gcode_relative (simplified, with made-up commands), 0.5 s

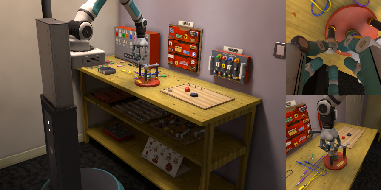R 595 207 184, 0 0 -100, -30 -95 0, 38, tips 0 -27 147, 25 -9 146, 16 22 146, -16 22 146, -26 -8 147. Base. Camera -574 -1649 704, 51 79 -35, 84 -54 1

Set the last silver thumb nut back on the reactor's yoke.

G91 G1 X17.1 Y-105.5 Z10.2 A0.1 B0.0 C36.9 S37.4
